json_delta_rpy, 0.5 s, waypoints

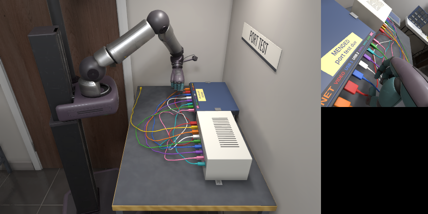R 518 111 71, 4 -1 -100, -28 -96 0, 10, tips 18 28 107, 18 64 108, 6 43 74, -10 41 66, -21 40 58. Base. Camera 104 -1018 710, 21 82 -52, 97 -26 -1

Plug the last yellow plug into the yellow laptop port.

{"arm": {"position": {"x": -82.7, "y": 79.1, "z": -3.3}, "rotation": {"roll": -0.4, "pitch": -0.4, "yaw": 37.7}, "grip": 0.08, "thumb": {"thumb_x": -0.9, "thumb_y": 3.5, "thumb_z": -0.2}, "index": {"index_x": -0.1, "index_y": -1.2, "index_z": 0.1}, "middle": {"middle_x": -0.1, "middle_y": 0.1, "middle_z": 0.7}, "ring": {"ring_x": 0.0, "ring_y": 0.0, "ring_z": 0.4}, "little": {"little_x": 0.0, "little_y": -1.0, "little_z": 1.0}}}
